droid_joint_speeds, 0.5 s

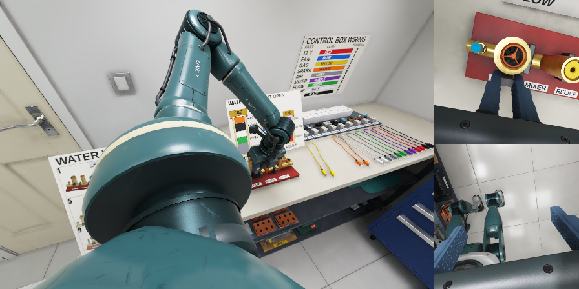R joints -6 124 35 121 -47 93 -136, 308 -280 368, 0 0 -100, 0 -100 0, 110. L joints -30 123 1 125 -96 59 -41, 335 413 104, 0 28 -96, 100 -2 0, 15. Torso joints 412. Base. Head 71 38. Camera 57 81 532, 26 74 -62, 95 -33 0

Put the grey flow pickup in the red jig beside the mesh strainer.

[0.00, 0.00, 0.00, 0.00, 0.00, 0.00, 0.00, 0.00, -0.07, -0.04, 0.00, -0.03, -0.03, -0.06, -0.01, 0.92, 0.000, 0.000, 0.000, 0.000, 0.00, 0.00]
